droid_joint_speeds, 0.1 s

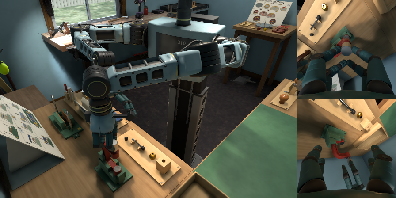R joints 93 50 -94 121 77 -49 -35, 479 -36 193, 37 52 -77, -44 83 35, 112, tips 19 -66 131, 19 66 131, -19 66 131, -19 -66 131. L joints 105 -1 -114 44 -62 85 74, 589 27 195, 0 0 -100, 84 55 0, 20, tips 18 18 131, 19 -18 131, -19 -5 127, -19 7 128. Torso joints 741. Base. Camera 858 373 657, -67 -47 -57, -57 82 0

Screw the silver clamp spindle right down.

[0.00, 0.00, 0.00, 0.00, 0.00, 0.00, 0.00, 0.00, 0.000, 0.000, 0.000, 0.000, 0.000, 0.000, 0.000, 0.000, 0.000, 0.000, 0.000, 0.000, -0.01, 0.16, 0.17, 0.33, -0.19, 0.02, -1.81, 0.96, 0.000, 0.000, 0.000, 0.000, 0.000, 0.000, 0.000, -0.015, 0.006, 0.000, 0.015, 0.007, 0.000, 0.000, 0.000, 0.00]
